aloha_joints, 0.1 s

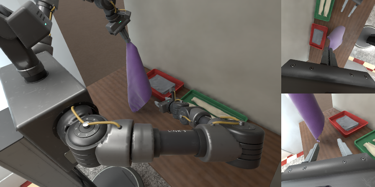R joints 83 46 -120 112 0 -2 -108, 516 -102 1106, 29 82 -50, 94 -33 0, 60. L joints 141 21 -105 112 -71 25 -85, 495 119 1431, 34 -8 -94, -94 -4 -34, 2. Torso joints 935. Base. Camera 54 -508 1755, 45 58 -68, 73 -67 -9
[2.461, 0.367, -1.838, 1.949, -1.231, 0.439, -1.492, 0.02, 1.457, 0.804, -2.098, 1.956, 0.008, -0.027, -1.892, 0.55, 0.935, 0.000, 0.000, 0.000]

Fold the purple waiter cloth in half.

[2.462, 0.367, -1.837, 1.950, -1.231, 0.438, -1.491, 0.00, 1.457, 0.805, -2.098, 1.956, 0.008, -0.027, -1.892, 0.55, 0.935, 0.000, 0.000, 0.000]
